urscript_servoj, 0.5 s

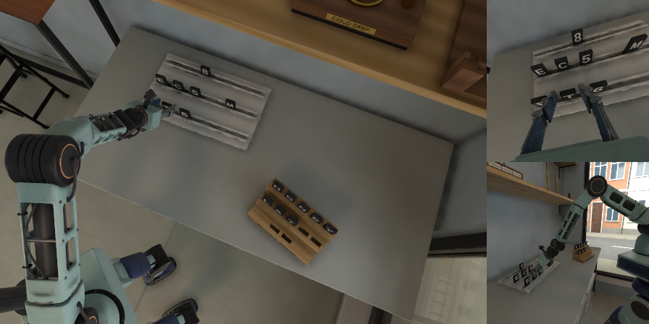R joints -57 54 0 98 48 -16 -32, 450 533 81, 51 40 -76, 61 -79 0, 53. Torso joints 411. Base. Camera 408 -64 1147, 16 24 -96, 86 -51 1
servoj([-0.9890, 0.9480, -0.0002, 1.7093, 0.8406, -0.2807, -0.5639])
rq_move(157)
set_torso([0.411])
set_base([0.000, 0.000, 0.0000])

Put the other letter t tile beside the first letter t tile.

rq_move(207)
